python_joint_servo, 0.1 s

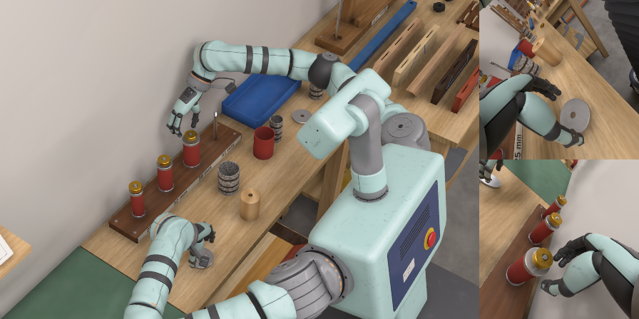R joints 91 49 -58 71 129 -80 -15, 643 -102 128, -1 1 -100, 25 97 1, 34, tips 13 16 104, 18 64 105, 4 62 105. L joints 59 72 -49 128 105 -63 -2, 420 132 35, 1 -1 -100, -13 99 -1, 69, tips 12 1 104, 18 -80 106, 3 -80 106. Torso joints 132. Base. Camera -168 884 1350, 38 -58 -72, -82 -57 3
right.servo_j([1.594, 0.861, -1.008, 1.241, 2.243, -1.403, -0.265])
right.gripper.move(0.034)
right.move_thumb(0.013, 0.016, 0.104)
right.move_index(0.018, 0.064, 0.105)
right.move_middle(0.004, 0.062, 0.105)
left.servo_j([1.032, 1.251, -0.850, 2.240, 1.832, -1.106, -0.027])
left.gripper.move(0.069)
left.move_thumb(0.012, 0.001, 0.104)
left.move_index(0.018, -0.080, 0.106)
left.move_middle(0.003, -0.080, 0.106)
torso.move(0.132)
base.move(0.000, 0.000, 0.000)

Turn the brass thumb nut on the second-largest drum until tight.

right.servo_j([1.606, 0.843, -1.021, 1.289, 2.197, -1.369, -0.207])
right.gripper.move(0.033)
right.move_thumb(0.013, 0.017, 0.104)
right.move_index(0.018, 0.062, 0.105)
right.move_middle(0.003, 0.063, 0.105)
left.servo_j([1.031, 1.253, -0.850, 2.245, 1.830, -1.105, -0.024])
left.move_index(0.017, -0.080, 0.105)
base.move(0.000, 0.000, -0.001)
